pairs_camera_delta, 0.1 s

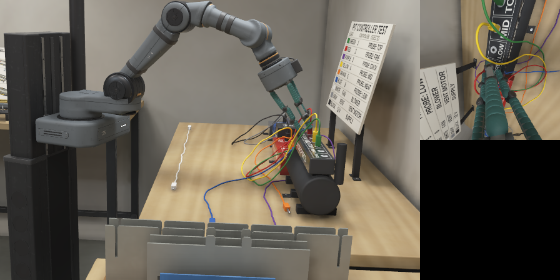R 278 -44 1537, 50 86 11, -60 43 -67, 27. Base. Camera 1347, 3 -97 -23

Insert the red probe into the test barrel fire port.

position x=-2 y=-2 z=-1 rotation rx=+0.1 ry=+0.0 rz=+0.0 grip=+1 | base forward=+0 left=+0 turn_left=+0.0
